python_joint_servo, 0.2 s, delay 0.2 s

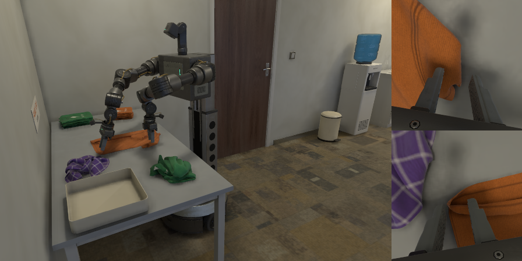R joints 86 -15 -120 45 -62 -4 -16, 668 3 829, 35 -10 -93, -17 -98 3, 30. L joints 88 15 -112 118 -68 -12 1, 394 101 830, -1 -5 -100, 18 98 -5, 35. Torso joints 732. Base. Camera 1129 1433 1454, -59 -72 -36, -77 64 -2
right.servo_j([1.503, -0.257, -2.094, 0.783, -1.085, -0.069, -0.273])
right.gripper.move(0.030)
left.servo_j([1.537, 0.264, -1.948, 2.067, -1.188, -0.211, 0.010])
left.gripper.move(0.035)
torso.move(0.732)
base.move(0.000, 0.000, 0.000)

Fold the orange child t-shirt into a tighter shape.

right.servo_j([1.492, -0.265, -2.096, 0.759, -1.088, -0.080, -0.278])
left.servo_j([1.531, 0.247, -1.949, 2.052, -1.189, -0.209, -0.004])
